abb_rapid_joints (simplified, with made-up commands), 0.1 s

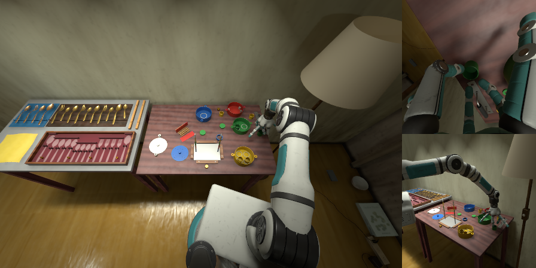R joints -1 75 57 -8 48 -24, 740 -18 61, 0 -10 -100, 87 49 -5, 42, tips 0 -29 147, 113 -36 129, 17 24 147, -17 23 146, -113 -37 129. Torso joints 775. Base. Camera 10 209 968, 51 17 -84, 32 -95 0
MoveAbsJ [-0.5,75.1,57.0,-7.6,48.1,-24.2], v10, fine, tool0;
g_MoveTo 41.9;
Set_thumb [0.0,-28.9,146.5];
Set_index [112.7,-36.5,128.9];
Set_middle [16.8,23.9,146.8];
Set_ring [-16.7,23.4,146.3];
Set_little [-113.0,-36.8,129.0];
Set_torso [775.0];
Set_base [0.0,0.0,0.0];

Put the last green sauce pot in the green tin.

MoveAbsJ [-0.6,75.5,56.7,-7.6,48.0,-24.1], v20, fine, tool0;
g_MoveTo 46.1;
Set_thumb [0.0,-32.9,146.5];
Set_index [112.2,-36.4,129.6];
Set_middle [18.8,25.9,146.8];
Set_ring [-18.8,26.4,146.3];
Set_little [-113.1,-36.8,129.3];
